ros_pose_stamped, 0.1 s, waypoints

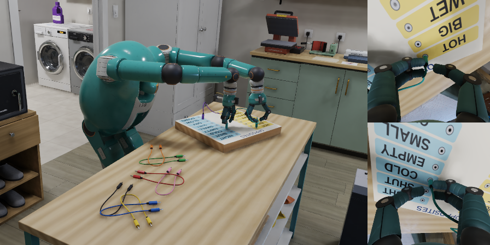R 581 38 81, 1 -1 -100, -2 100 -1, 13, tips 0 -16 129, 12 14 131, -12 14 131. L 699 155 81, 16 -1 -99, 74 66 12, 13, tips 0 16 130, 12 -14 131, -12 -14 131. Base. Camera 1199 -1539 705, -45 82 -35, 87 49 6
right_pose: {position: {x: 0.5812, y: 0.0379, z: 0.0814}, orientation: {x: -0.012, y: 1.000, z: -0.003, w: 0.004}}
right_gripper: {position: 0.0133}
right_thumb: {thumb_x: 0.0000, thumb_y: -0.0161, thumb_z: 0.1293}
right_index: {index_x: 0.0115, index_y: 0.0145, index_z: 0.1308}
right_middle: {middle_x: -0.0115, middle_y: 0.0141, middle_z: 0.1307}
left_pose: {position: {x: 0.6988, y: 0.1554, z: 0.0808}, orientation: {x: 0.410, y: 0.908, z: 0.028, w: 0.078}}
left_gripper: {position: 0.0134}
left_thumb: {thumb_x: 0.0000, thumb_y: 0.0161, thumb_z: 0.1298}
left_index: {index_x: 0.0115, index_y: -0.0143, index_z: 0.1311}
left_middle: {middle_x: -0.0115, middle_y: -0.0144, middle_z: 0.1307}
base: {forward: 0.0000, left: 0.0000, turn_left: 0.000}

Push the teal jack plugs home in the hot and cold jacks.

right_pose: {position: {x: 0.5812, y: 0.0379, z: 0.0794}, orientation: {x: -0.011, y: 1.000, z: -0.003, w: 0.006}}
right_gripper: {position: 0.0035}
right_thumb: {thumb_x: 0.0000, thumb_y: -0.0121, thumb_z: 0.1293}
right_index: {index_x: 0.0115, index_y: 0.0080, index_z: 0.1307}
right_middle: {middle_x: -0.0115, middle_y: 0.0075, middle_z: 0.1307}
left_pose: {position: {x: 0.6988, y: 0.1554, z: 0.0788}, orientation: {x: 0.410, y: 0.908, z: 0.024, w: 0.081}}
left_gripper: {position: 0.0026}
left_thumb: {thumb_x: 0.0000, thumb_y: 0.0109, thumb_z: 0.1298}
left_index: {index_x: 0.0115, index_y: -0.0070, index_z: 0.1310}
left_middle: {middle_x: -0.0115, middle_y: -0.0079, middle_z: 0.1306}
base: {forward: -0.0002, left: -0.0001, turn_left: 0.000}
